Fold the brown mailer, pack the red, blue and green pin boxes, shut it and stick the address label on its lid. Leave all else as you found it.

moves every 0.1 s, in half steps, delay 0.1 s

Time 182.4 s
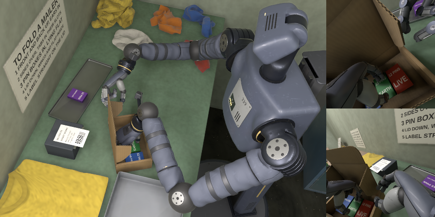C553 R477782466524561424405498469017t515532623i523563625m506565625r490540565l479539559e557773539 L491801434522597507594477523037t515479624i524426626m507427625r490460566l479461560e536763363

R560518502475498507500t500502499i500497499 L507492499497506500500i501492501
R554524491475498507500t501516495i499491497m500492497r500500497l501500498 L512468506497510510500i501494501
R543528484479498506500t500501500i500499500m500499500r500500499l501500500 L517446509498514520500i500501500e490480490
R528530483487498505500t501508498i499497499m500496498r500500498l500500498 L526436510495518527500i499507499e487476487
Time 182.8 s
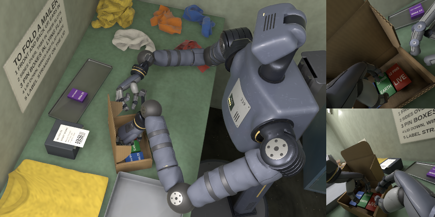C553 R491786464521546414406487469004t516539622i523557624m506560624r490540565l479539559e578780536 L493794435515599503597485517041t515479624i525420627m507427625r490460566l479461560e535761362

R511528489t499493503i501504502m500502502r500500502l500500501 L525432509496522524500t500510500i499498498m500490500e485474487
R502526496497500500500t500501500i500499500m500498500r500500501l500500499 L516428508498526517500t500512500i499493499m500488500e483470485
R499524498t499494502i501503501m500502501l500500501 L505418503499530511500e478458482
R502524499 L499410498499532506500e468428472
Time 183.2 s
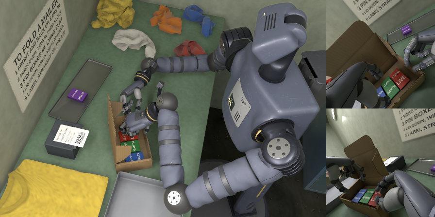C553 R492790463521543412406484470007t515537623i523559625m506560624r490540566l479539559e581782533 L496781437501600500600499501056t515488624i524417625m507417625r490460566l479461560e532756360

R502524499m500502501 L494406499500534500500e462400464
R500524500t499497501 L492404499502534499500e471406469
R498524501m499501502 L487406500502532499500
Rt498496501 L483412501499530498500
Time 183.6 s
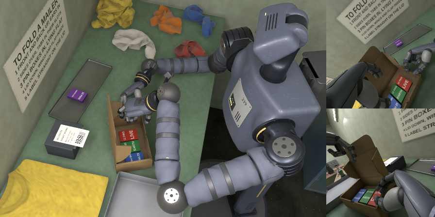C553 R492791463520543412406483470011t517535624i524561625m508561624r490540566l478539559e581783531 L496759436500600500597500476061t515491624i524416625m507415625r490460566l479461560e526738354

Rt497495501 L471422505499524498500
Rm498501502 L455436507502516499500
Rt496495501 L441452506502512499500
Rt496494501 L430466499500510500500
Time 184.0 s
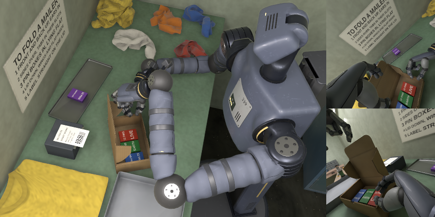C553 R492791463520543412406482470012t517534624i524561625m508562625r490540566l478539559e581783531 L489743437500600500592500460061t515491624i524416625m507415625r490460566l479461560e523728353

Rt495494501 L422482495500510500500
Rm498500502 L420496492500508500500
Rm497500502 L424512491500508500500
Rt494494500 L430528491501508502500
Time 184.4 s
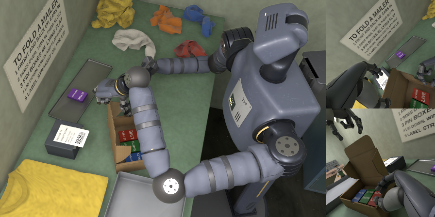C553 R492791463520542412406482470012t517533624i524561625m507561625r490540566l478539559e581783531 L473739435501600500589499454061t515491624i524416625m507415625r490460566l479461560e522724356

L444542493501508502500
L463552496500508500500
R502526499 L480544498500506500500
Rt494495501m498501501 L489546499t499497500e505516491
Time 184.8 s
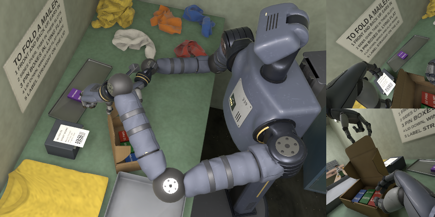C553 R492791463520543412406482470014t516532624i524561625m506563626r490540566l478539559e581783531 L464744434501600500585500448064t516494624i524415625m507415625r490460566l479461560e521726357

L490544497
Rm498498500 Lt499494501
Rt493495501 Lt499493501
L492536496t498492501
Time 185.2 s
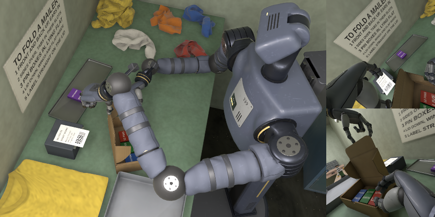C553 R492791463520542412406482470015t516532624i524561625m506563626r490540566l478539559e581783531 L464744435502600499585498447065t516495624i524415625m507415625r490460566l479461560e521725358

L491522495t498491501
Rm498497500 L488508494502498506500t498491501
L483496495t499492501
Rt492496500 L483498498
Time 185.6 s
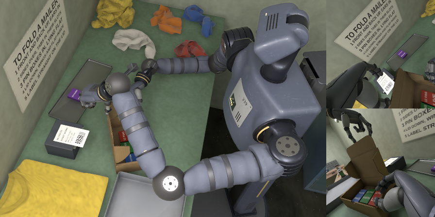C553 R492791463520542412406482470015t516531625i524561625m506562626r490540566l478539559e581783531 L463744434501600499585498448057t514488625i524415625m507415625r490460566l479461560e521724357

L483512498502498503500t501500500
L489528499t501504499
Rt492497499 L494534499t501505499
Rm499498499 L497528502
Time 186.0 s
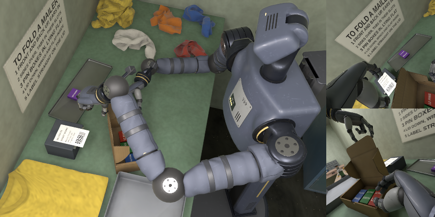C553 R492791463520542412406482470015t516531625i524561625m506562626r490540566l478539559e581783531 L461747433500600500586500449058t514488624i524415625m507415625r490460566l479461560e522726357

Rt492498499
Rt491499500m499498500
Rt497502500i500499500m500498500
Rt499507498i499497499m500496499r500500498l500500498
Rt499510497i499496499m499495498r500500497l501500497 L507504502
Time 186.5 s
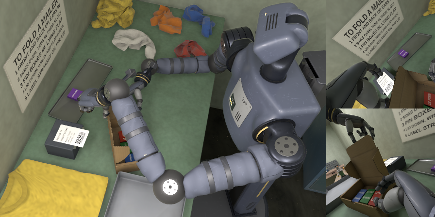C553 R492791463520542412406483470015t516531624i524561625m507562625r490540566l478539559e581783531 L461749434500600500586500449060t515490624i524415625m507415625r490460566l479461560e522728357

Rt499506498i499498499r500500497 L526504507500502503500
Rt499502500m498496500r500500497l501501498 L544506511497502505500
Rt499499501r500500497l500500498 L555506515497500505500
Rr500500497l500500498 L559510517498500507500
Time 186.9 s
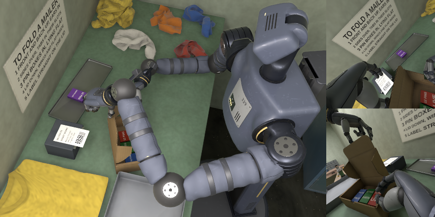C553 R492791463520543412406482470005t516539622i523557624m508561624r490540562l479540556e581783531 L467750435498600499585502448060t515490624i524415625m507415625r490460566l479461560e523729355

Rt499498500l500500498 L559514517499500508500
Rt499497501i501501501m498498500r500501499l500501499 L557520514498500507500t501501501
Rt499496501i501502501 L548520513496500508500t502502501e503510495
Rt499496501r500501501l500500501 L543520512496500511500e503510495
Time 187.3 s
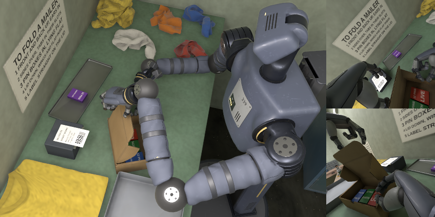C553 R492791463520543412406482470006t516538623i523558624m508562625r490540560l479540554e581783531 L480752438491600498585507448059t514489624i524415625m507415625r490460566l479461560e524733353

Rt499496501r500500502l500500502 L537522512497500512500e503510498
Ri500501500m498499500r500500503l500499502 L533522510497500512500t502503500
Rt498496501l501499502 L529522508495500514500
Rr500500502l501499502 L527526509495500517500t502503500
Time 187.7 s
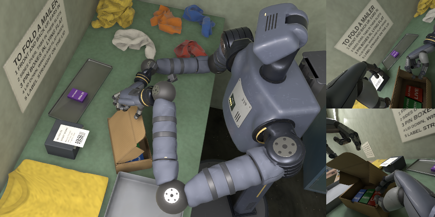C553 R492791463520543412406482470009t517537623i524559625m508562624r490541562l478540556e581783531 L490756440480598495584514448059t514490625i524415625m507415625r490460566l479461560e525735352

L526530507494500522500
Rt498498500m498497500 L521536507493500526500
Rt498499500i501504501r499500499l500501500 L514540505492500529500t503504500
Rt498500500i501506502l500501499 L507540502492500532500t505505500
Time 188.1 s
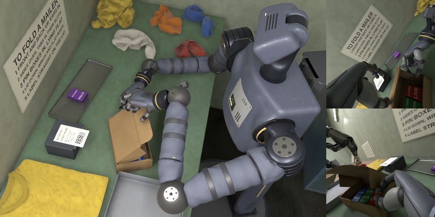C553 R492791463520543412406482470006t517537623i522553623m508564624r491541563l479539557e581783531 L495761442465593491581525447058t513488624i524415625m507415625r490460566l479461560e526738354

Rt498501500m498494500r500500497l500501498 L500542500493500533500t507507500
Rt498502500i502507503l500500498 L494542499493500533500t509509500
Rr500500497l500500498 L489544499492500532500t511512501e505516503
Rt498500500i501502501r500501498l500501498 L486528498494500528500t506507500
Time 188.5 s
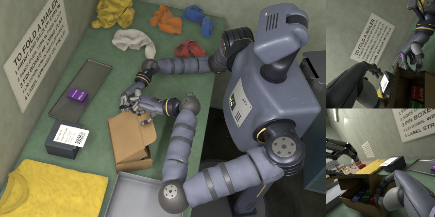C553 R492791463520543412406482470006t517538623i523556624m509564625r490541561l479540555e581783531 L496767442444581486573541445060t515490624i524415625m507415625r490460566l479461560e527742355

Rt498498501i500502501m498496500 L489520499496500518500
Rt498497501i500503501m498497500r500501500l501500500 L492510499499500508500t502503500
Rt498496501m498497500r500500501l501499501 L496494501500500500500t501501500
Rt498496501r500499502l500499502 L496478501501500489500t499500500
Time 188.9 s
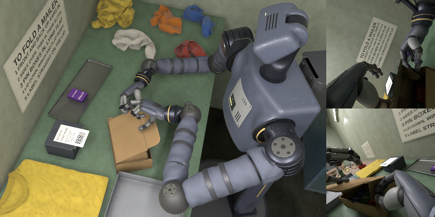C553 R492791463520543412406482470006t517539623i523558625m508563625r490542559l478541554e581783531 L494770441432572483566549443065t519495624i524415625m507415625r490460566l479461560e527744356

Rt498496501i500502500r500499503l500499502 L492462499504500479500t499499500
Rt498495501m498498500l500500502 L486456498506500475500t499499500
Rr500500502 L482458496506500475500t499499500e491470489
Rr500500502l500500502 L483470498505500481500t499499500e493474491
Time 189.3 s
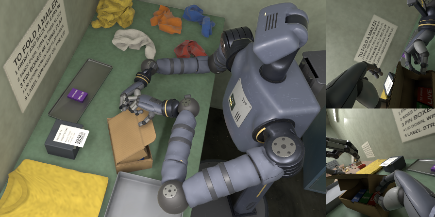C553 R492791463520543412406482470008t517538623i523560625m508563625r490541562l478540556e581783531 L493763441442580485572542444063t517493624i524415625m507415625r490460566l479461560e526740354

Lt499499500
L494500499t499499500
Lt499499500
Rr500500501 Lt499499500
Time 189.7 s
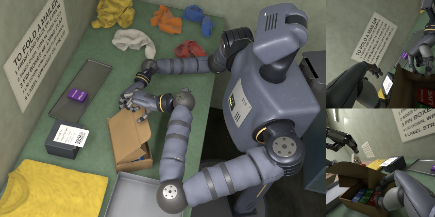C553 R492791463520543412406482470010t517537624i523560625m508563625r490541564l478540558e581783531 L491759441449585487575537445061t515492624i524415625m507415625r490460566l479461560e525737353

Lt499499500
R500516500 L493500501501500494500
R502506499 L486496498503498485500t500499500
R502498499501504494500 L481490495506498475500
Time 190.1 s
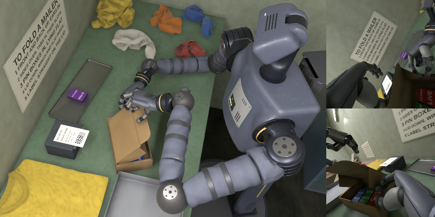C553 R492791463520543412406483470011t517536624i523560625m508563625r490540565l478540558e581783531 L491759441451586488576535446060t514491624i524415625m507415625r490460566l479461560e525737353

R504490499499510493500 L481486495508498471500
R510486500495518491500 L485482494508498468500t501500500
R517488499493526491500t500498500i501501501r500500501l501500501 L492482496507498469500
R520492497490530490500e562504479 L497486500507500477500
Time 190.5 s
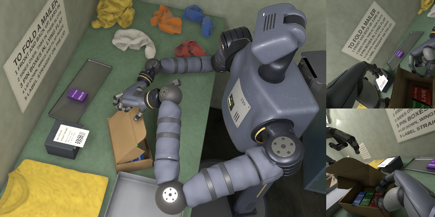C553 R493789463513540409403487480012t515534624i523560625m506561625r490540565l478540558e585782532 L488757440472596492583520449060t515490624i524415625m507415625r490460566l479461560e525735352

R521496494489530489500t500499500 L500492500505500486500t500501500
R518500491489530489500 L499496498502500493500
R516504485490530490500 L500500500500500497500
R509504483490528490500
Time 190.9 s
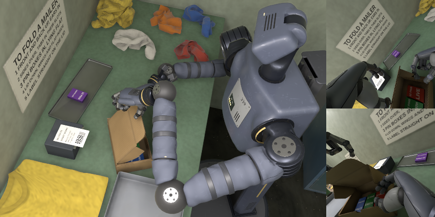C553 R497788461495532405400495504014t515532624i524561626m506561625r490541566l479540559e599783527 L488755440482598495585513449060t515490624i524415625m507415625r490460566l479461560e525734352

R504504482491524492500
R497508487495516494500
R493514491498508497500
R492518493
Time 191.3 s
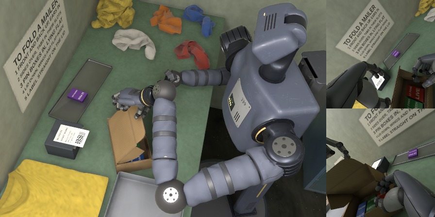C553 R496789458482528406402501519014t515532624i524561626m506561625r490541566l479540559e606785518 L488755440482598495585513449060t515490624i524415625m507415625r490460566l479461560e525734352

R495520497 Lt501501500
R499520498m500501500
R500524500
R500524500m499502501
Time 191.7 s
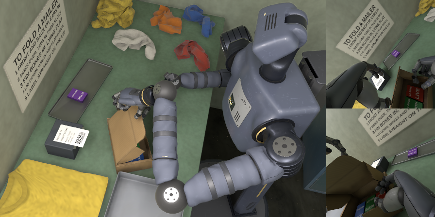C553 R496791457481527406402499520013t515532624i524561626m508560625r490541566l479540559e606786517 L488755440482598495585513449060t515491624i524415625m507415625r490460566l479461560e525734352

hold
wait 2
Rm497501501
R500520500
Rr499499501 L502506503
